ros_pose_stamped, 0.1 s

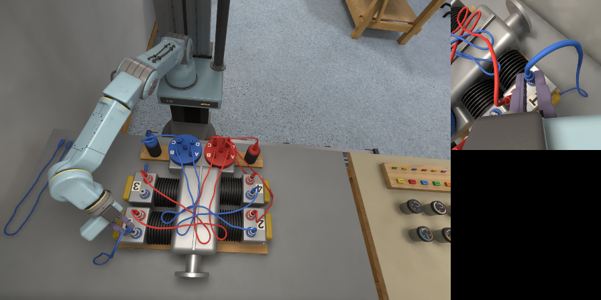R 818 -39 225, 42 59 -69, 82 -58 0, 12. Base. Camera 900 172 883, -47 7 -88, -3 99 10
pose: {position: {x: 0.8176, y: -0.0390, z: 0.2251}, orientation: {x: -0.816, y: -0.422, z: -0.352, w: 0.181}}
gripper: {position: 0.0123}
base: {forward: 0.0000, left: 0.0000, turn_left: 0.000}

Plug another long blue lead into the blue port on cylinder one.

pose: {position: {x: 0.8175, y: -0.0391, z: 0.2250}, orientation: {x: -0.816, y: -0.422, z: -0.352, w: 0.181}}
gripper: {position: 0.0000}
base: {forward: -0.0001, left: -0.0001, turn_left: 0.000}
